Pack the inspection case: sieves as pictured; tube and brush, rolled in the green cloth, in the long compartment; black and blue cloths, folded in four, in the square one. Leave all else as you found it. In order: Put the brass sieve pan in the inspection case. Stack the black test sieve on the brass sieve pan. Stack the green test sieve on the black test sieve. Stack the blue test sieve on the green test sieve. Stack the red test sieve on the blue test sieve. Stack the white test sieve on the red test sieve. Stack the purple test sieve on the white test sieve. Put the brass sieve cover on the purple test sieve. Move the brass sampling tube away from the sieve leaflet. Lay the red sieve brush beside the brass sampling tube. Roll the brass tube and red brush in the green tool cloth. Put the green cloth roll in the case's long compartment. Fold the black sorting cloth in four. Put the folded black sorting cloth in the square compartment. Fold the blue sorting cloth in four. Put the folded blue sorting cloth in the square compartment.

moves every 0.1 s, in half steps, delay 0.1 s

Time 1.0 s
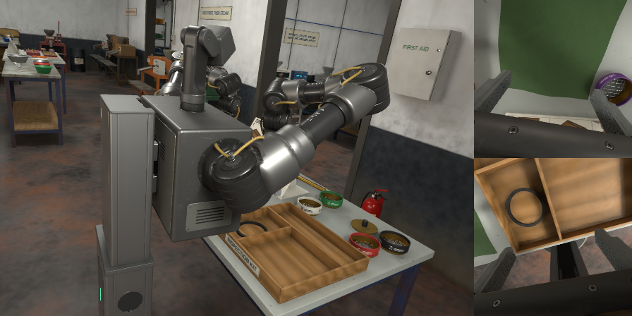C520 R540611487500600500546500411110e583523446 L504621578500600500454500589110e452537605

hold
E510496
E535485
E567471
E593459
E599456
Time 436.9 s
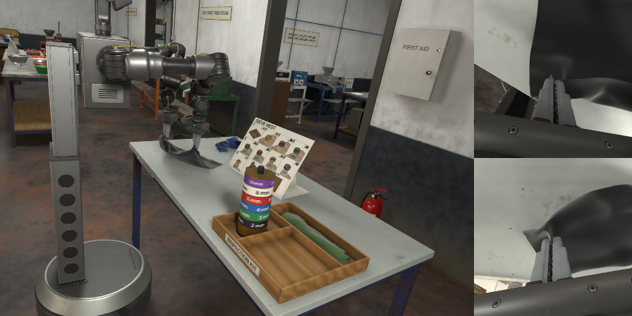C520 R468638643500600500417500556003e487535595 L425638672500600500582500443002e423535723

hold
R497498496 L498498495
R494498490 L494498490
R490496484 L488498483
R486496479 L486496479
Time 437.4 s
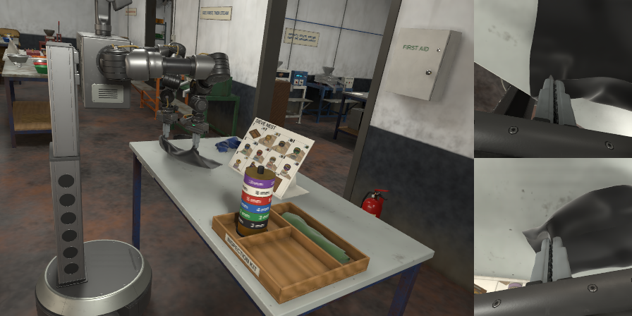C520 R467637642500600500418500557003e487534595 L424637671500600500582500443002e423535722

R483496476 L483496476
R481496475 L483494476
R483494476e502490492 L481494475
R483494476 L483492476
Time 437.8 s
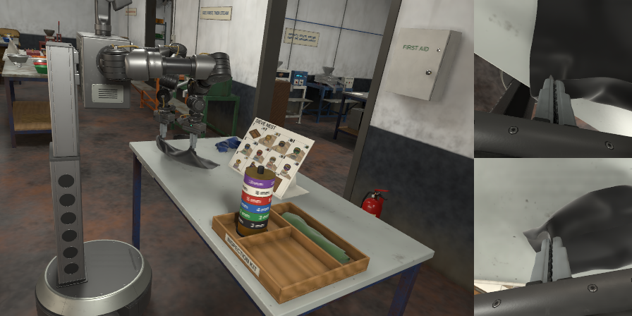C520 R464637637500600501418500557003e488533592 L421636666500600500582500443002e426535717

R485494477 L484494478
R486494479 L486494479
R489494486 L489496486
R492496489 L492496489
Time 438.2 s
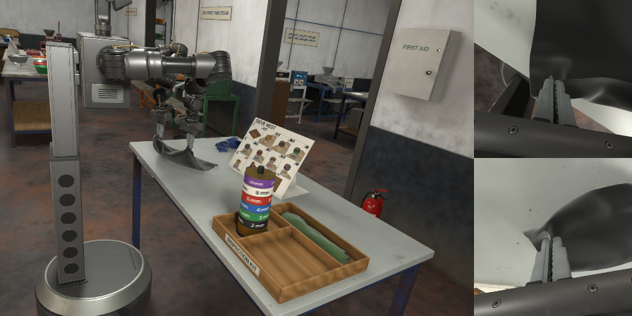C520 R461635633500600501417500556003e488532590 L418635662500600500582500443002e428535713

hold
hold
L500500500
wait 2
R504502506 L504502504
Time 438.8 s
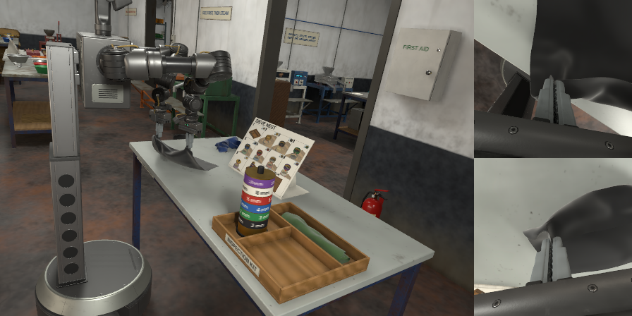C520 R460635632500600500417500557003e489532590 L418635661500600500582500443002e428535712

R509504513 L508506511
R514508521500498500500 L514510521500498500500
R520512526 L519512525
R521514529 L521514529500498500500
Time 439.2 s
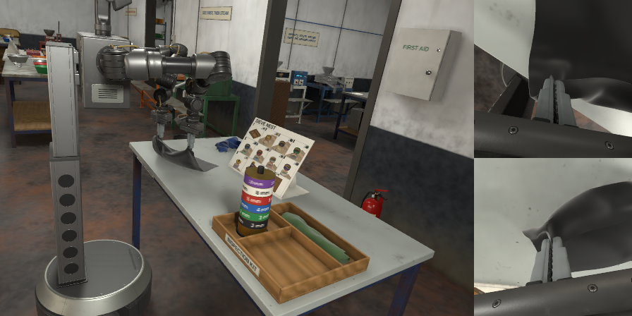C520 R462636635500600500417500556003e488533591 L420636664500600500583500444002e427535715

R523514530500498500500 L523516530500498500500e488500523
R522514531 L521516529e488502523
R524518532 L521516529500498500500
R522520531501498498500 L520518528500498500500
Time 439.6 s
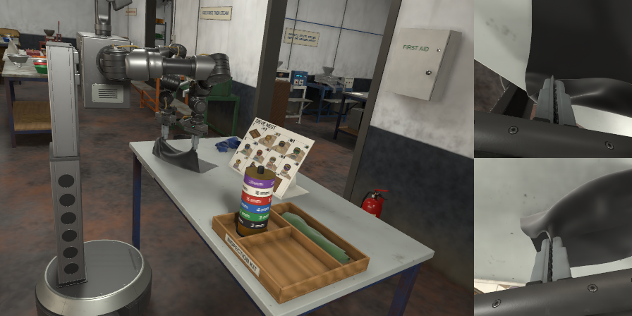C520 R468640641500600500417500555003e487536595 L424640670499600500583501444002e424537721

R522522531 L520520528
R522520531 L520522528501498498500
R520520531500498500500 L520522528
R520522528 L520522528500498500500
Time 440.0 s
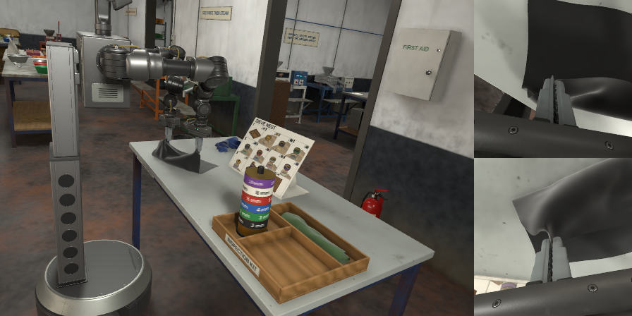C520 R472644648500600500416500554003e485539599 L428644675500600500584500445002e422540725

R520524528 L518524527500498500500
R520526528 L516526526
R519524530501498498500 L516526526
R517528529 L518526527500498500500
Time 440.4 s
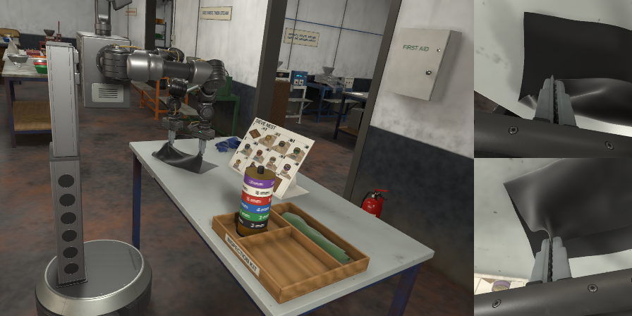C520 R476649653500600500416500554003e483543604 L432649681500600500584500446002e419543728

R518528527 L517526524
R516528526 L517528524
R517526524 L515528523
R513524522500498500500 L512526522
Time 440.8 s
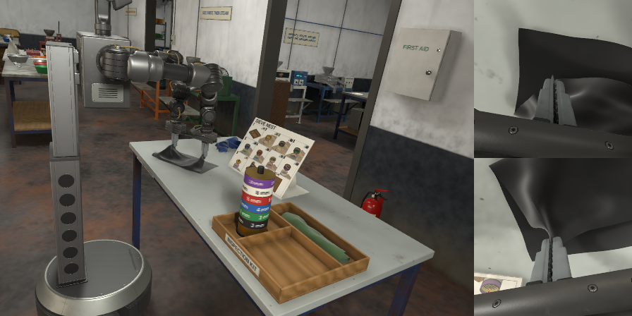C520 R478654658500600500415500553003e480547607 L435654685499600500585501447002e418546730

R512520520 L511520519
R508518515 L509516513501498498500
R506512510 L506512510
R504506504 Le496512504
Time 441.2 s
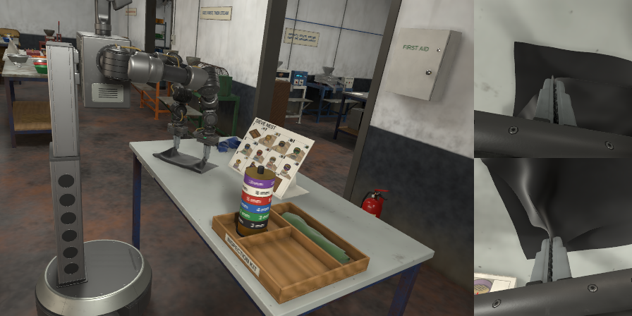C520 R481658662500600500415500553003e477552612 L437658688500600500585500447002e417549731

R502502501 L501502503500500500500
L500500500
hold
R500500500
hold
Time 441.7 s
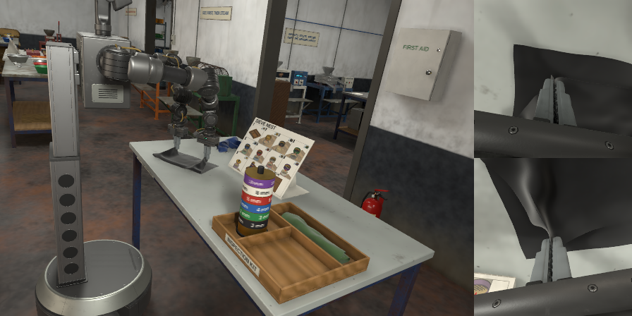C520 R481658662500600500415500553003e477552612 L437658689500600500585500447002e416550731

R501502503 L501502503
R503504508 L503504508
R504508511 L504508511
R504510513 L504510513
R506510514 L504510513
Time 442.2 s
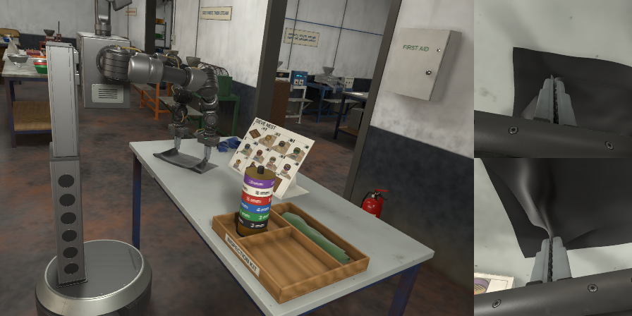C520 R482659663500600500415500553003e476553613 L437659690500600500585500447002e416551732

R506508514 L505510516
R506508514 L504510513
R505510512e489520508 L504510513e492512507
R504510513 L505508512e488520510
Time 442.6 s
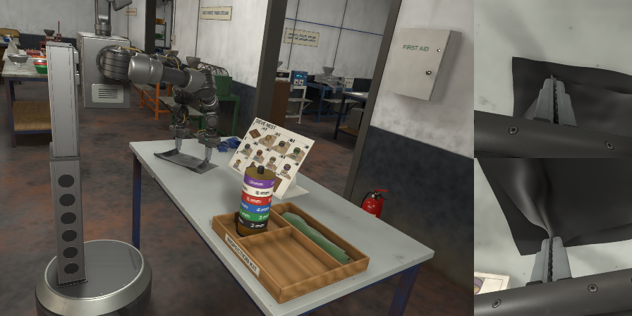C520 R483661666500600500415500553003e473555616 L438661693500600500585500447002e415552733

R507510513 L505508512e488520510
R507510513 L508510511e494516504
R505512512 L509512509
R502514510e485522508 L508514506
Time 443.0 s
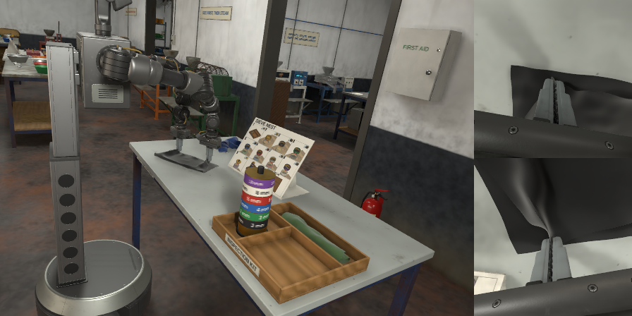C520 R484663668500600500415500553003e470559619 L440663695500600500585500447002e413556734

R499514506e488524505 L506516501
R498514504 L505514498
R496510503 L504510497
R499506502 L503506499
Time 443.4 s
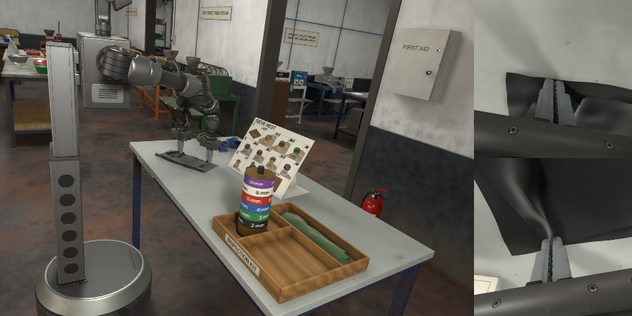C520 R484666670500600500415500553003e468563620 L441666696500600500585500447002e413557734

R497504501
hold
hold
R504504497500500500511 L494504504500500500510
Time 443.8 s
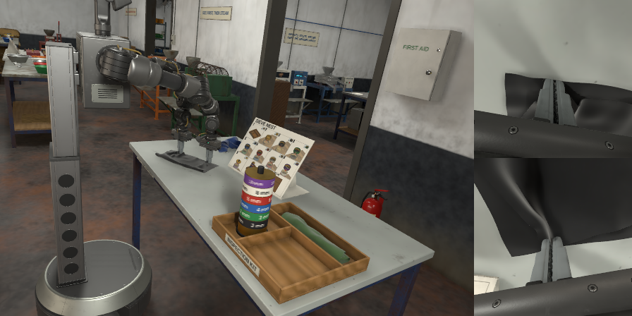C520 R484666670501600500415501553003e467563620 L441666696500600500585500447002e413558733

R508504493500500500516 L490504506500500500516
R511504492 L487504507
R510504494499500502505 L490504506499500502505
R510504494 L490504506
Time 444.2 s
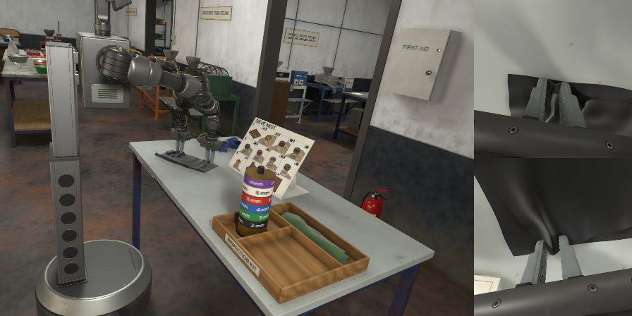C520 R485666669501600500415501553023e468563620 L440666696500600500585500447022e412558734

R507504495500500500506 L490504506500500500506
R510504494 L490504506
R510504494500500500505 L492504507500500500505
R511504492 L492504507
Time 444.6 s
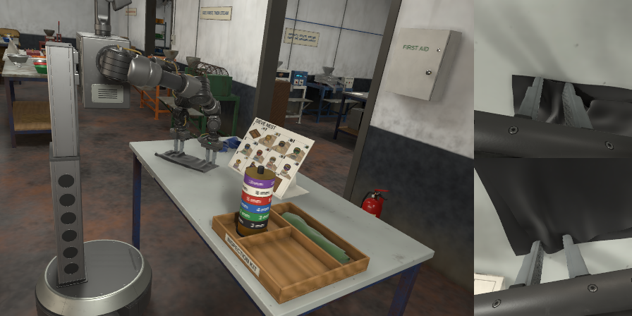C520 R487666668500600500415500552033e468563619 L438666697500600500585500447033e411558736

R510504494500500500505 L490504506502500501505
R510504494 L490504506
R510504494500500500505 L490504506502500501505
R511504492 L489504508499500502500
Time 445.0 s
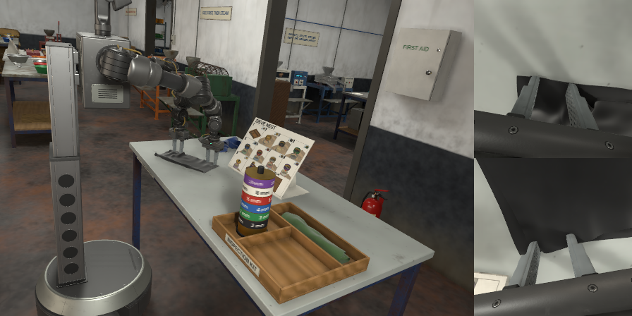C520 R488666667500600500415500552043e469563619 L437666698500600500585500447042e410558737

R511504492500500500504 L490504506499500502504
R511504492 L490504506
R507504495 L492504507
R507504495 L493504505
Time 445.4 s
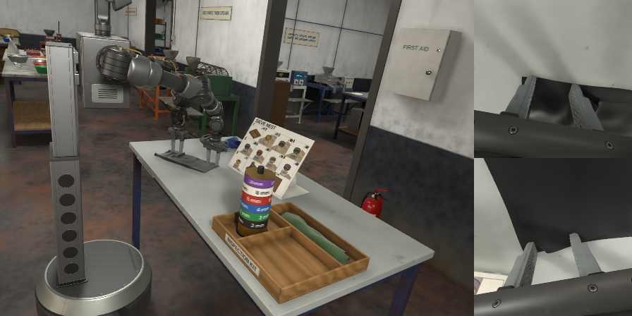C520 R490666666500600501415500552047e470563618 L436666699500600500585500447046e409558738

hold
R504504497
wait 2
R501500498 L497500501502500501497
R501494498 L497496501
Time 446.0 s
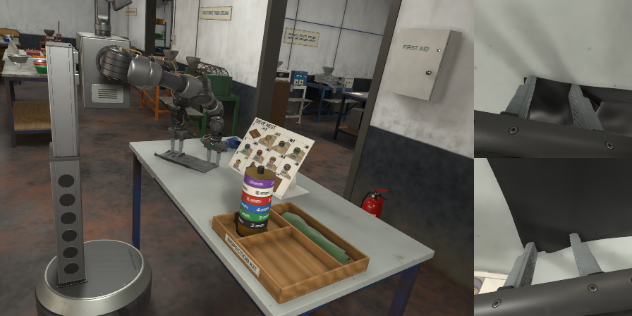C520 R490666666500600500415500552047e470563618 L435666699500600500585500447046e409558739

R501482498500500500497
R501472498500502500500 L500498500500500500503
R497468496500512500500 L500494500
R494474490500524500500 L500486500
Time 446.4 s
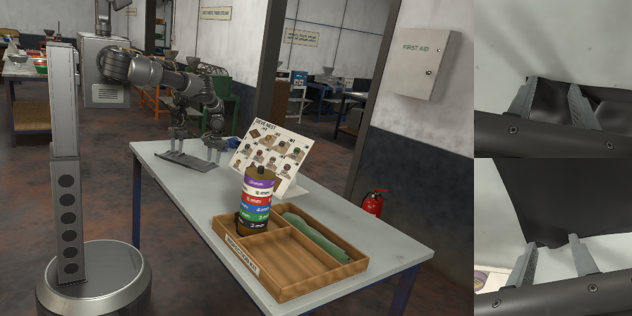C520 R490662666500600500415500553044e471561617 L435666699500600500585500447047e409557739

R490480488500534500500 L500482500
R491486487500538500500 L501482498
R490488488500538500500 L503482499
R491486487500538500503 L503482499
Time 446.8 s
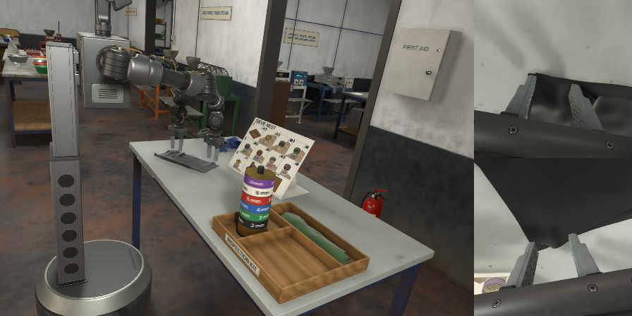C520 R488658663500600501432500573044e476558612 L435662699500600500585500447046e409555739

R489486486500538500500 L504484497
R489486486499540502500 L504484497
R489488486499540502500 L506484496
R489486486500538500500 L506484496
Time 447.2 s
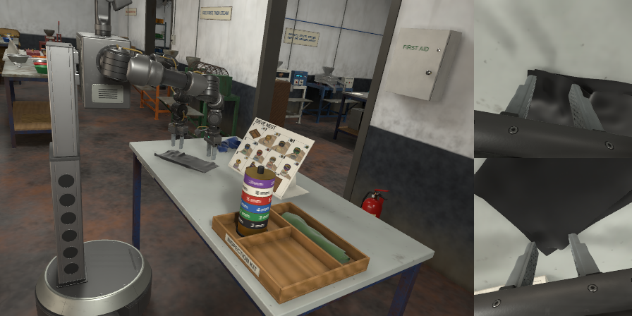C520 R486656661500600500453500588044e479558607 L436659699500600500585500447046e409552739

R489486486500538500500 L507484495
R490486488500538500500 L507484495
R491486487500538500500 L507484495
R490486488500538500500 L507486495
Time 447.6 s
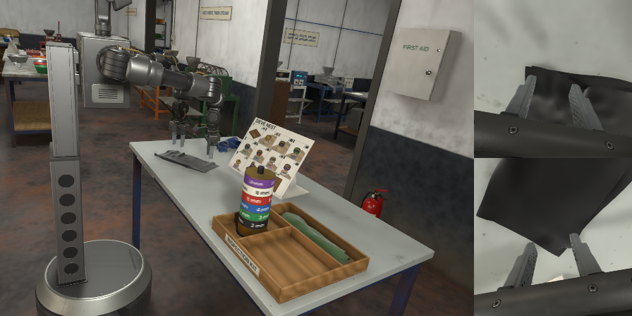C520 R485653659500600500475500597047e480558604 L437656698500600500585500447046e410551739

R489486486499538502500 L508486493
R488488487499538502500 L511486492
R486492488500538500500 L511488492
R482496491500540500500e505498491 L511490492
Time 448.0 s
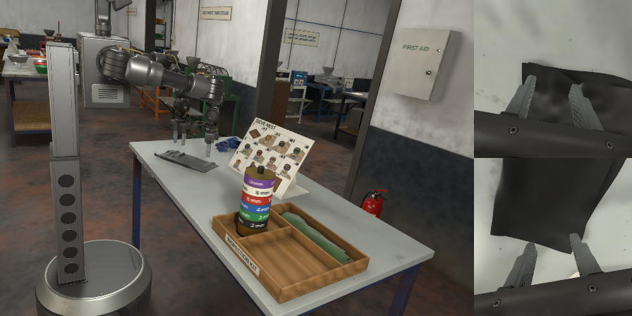C520 R482650656500600500504500600047e482559600 L440653697500600500585500447046e411549738

R479500492500538500500e504492497 L509492491497500501500
R481500493500538500500e503494499 L509492491
R479502494500538500500e503496495 L510494489496500503500
R479502494500540500500e502492501 L513494488
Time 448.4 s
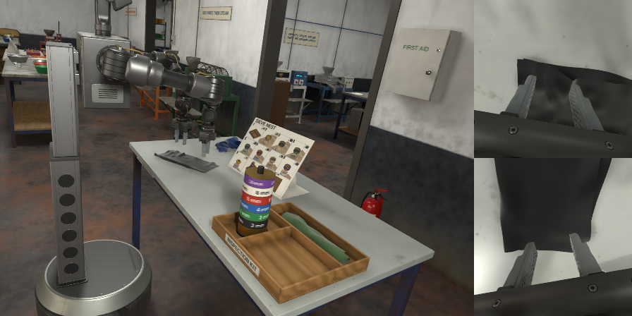C520 R479650655500600500526500596047e483558599 L441652695499600499585500447046e412548737

R479502492500540500500 L513496487496500503500
R479500492499538502500 L513498488
R479502494499538502500e500504496 L513498488497500501500
R480502495500538500500e501494498 L511498488497500501500
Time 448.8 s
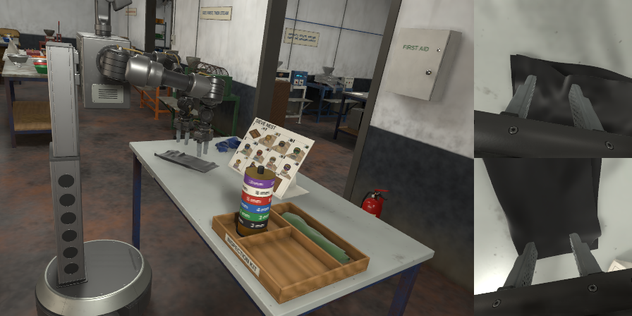C520 R474651653500600500554500584047e483558598 L444651692498600497585500447046e414548735

R479502494500538500500e501498498 L512498486497500501500
R479500492500538500500e501502498 L512500486497500501500
R479500494500538500500e501500498 L513498487496500503500
R481500493500538500500e500492504 L513498488
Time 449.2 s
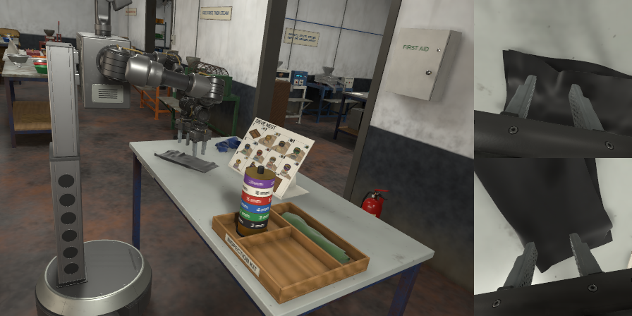C520 R471651652500600500572500570047e483558598 L446651690497600495585500447046e415548733

R479502494500538500500e500498500 L513498487
R478502495500538500500 L514498485497500501500
R475502496502538501500 L513498487496500503500
R472500497504538502500e500502500 L513498488496500503500
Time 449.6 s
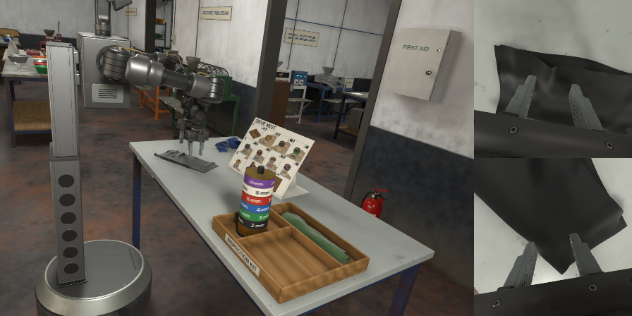C520 R467652651501600500587499549047e483558598 L449650688496600493585500447046e417548731

R471502499504540502500e500492504 L513500488
R469502500504538500500 L513500487497500501500
R468500502504538500500 L513502488
R468500502504538500500 L514502489
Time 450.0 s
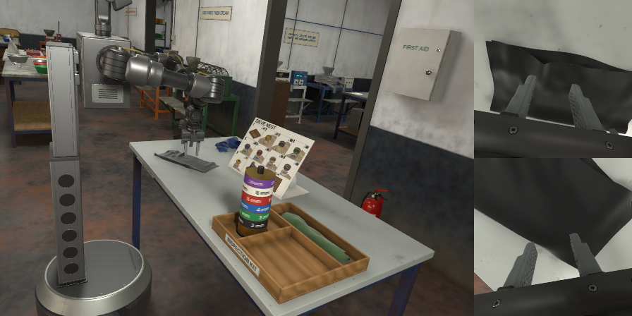C520 R461652651501600503597498525047e483558599 L451650685494599492585500447046e419549728

R469502500504538502500e496502507 L514502489
R469502500504538500500e495494513 L514502489e508496484
R469502500504538500500e494498512 L513502491
R468500502504538500500e493508510 L513502491
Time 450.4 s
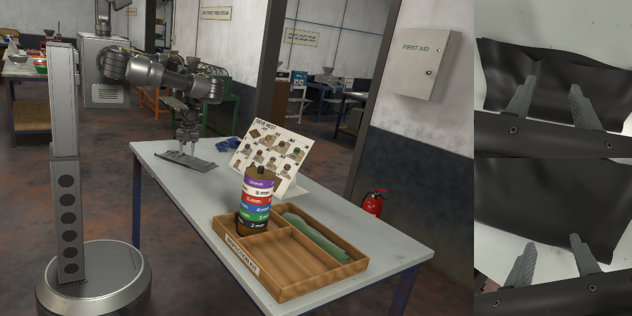C520 R454652651502600506600498496047e482559600 L454651683494599492585500447046e421549725

R470502501504538502500 L514504489
R470502501504538502500 L514504489
R470502501504538500500 L516504490
R469500500503538499500e491500518 L516504490
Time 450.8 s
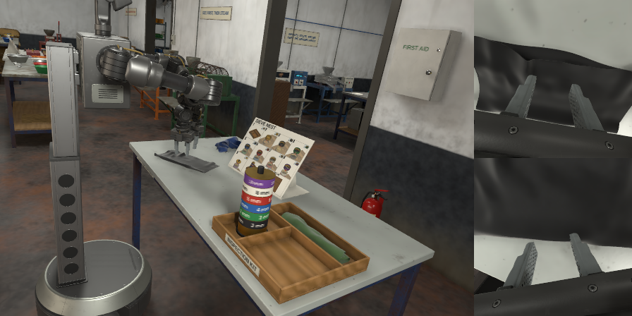C520 R449652651503600508595499470047e481562602 L457652681494599491585500447046e423550722

R470500501503536499500e490488524 L516504490
R475500501503530499500e492490521 L513502493
R482502500503522499500e495500511 L507502495
R487502500502516501500 L504502496
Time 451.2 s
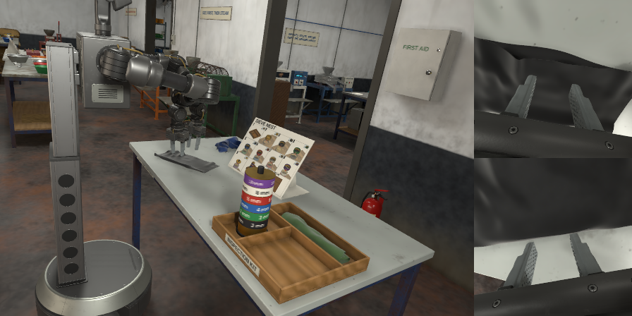C520 R444652651506599509588499452047e479560605 L460652680494599491585500447046e424550719

hold
hold
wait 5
L499500502
hold
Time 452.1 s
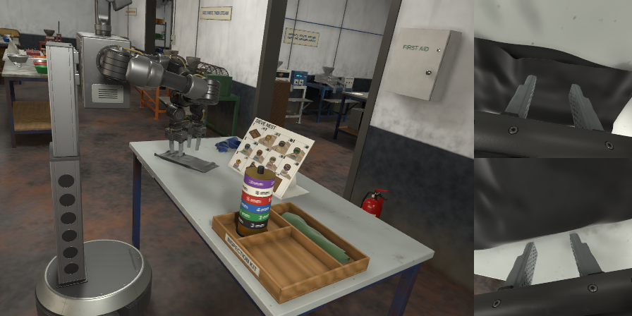C520 R443653651506599509585500448047e479561606 L460653679494599491585500447046e424550719

hold
hold
R503510499 L503512499
R504522500 L504524500
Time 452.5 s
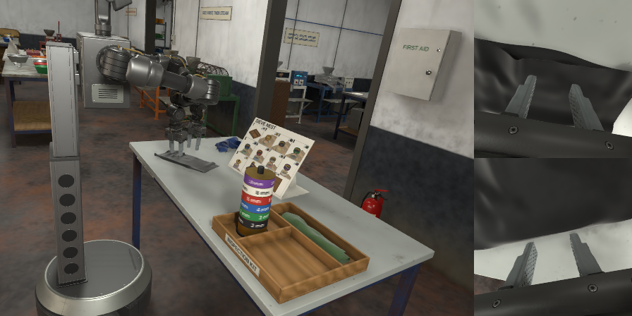C520 R443653651506599509585500448047e479561606 L460653680494599491585500447046e424551719

R504532500 L503532499
R502534501 L500532500
R499532502 L500532500
R498528499 L498528499
